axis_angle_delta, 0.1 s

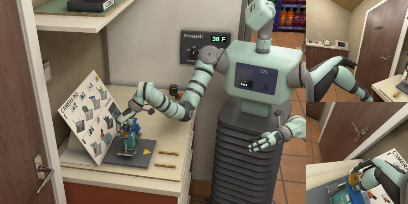R 580 -393 159, 0 0 -100, 75 -66 0, 7, tips 1 26 105, 24 53 106, 5 38 60. L 434 88 183, 26 -86 -45, -95 -16 -25, 81, tips 13 10 103, 18 -89 104, 3 -89 105. Base. Camera 1554 294 952, -76 -43 -48, -49 87 -1

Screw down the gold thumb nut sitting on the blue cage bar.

right position: 0.0 0.0 0.0; rotation: -0.21 0.73 -0.66 0.1; gripper: 0.8; thumb: -0.1 -0.2 0.0; index: 0.2 0.3 0.0; middle: 0.0 0.0 -0.1
left position: 0.0 0.0 0.0; rotation: 0.59 -0.81 -0.01 0.1
base: 0.0 0.0 0.0
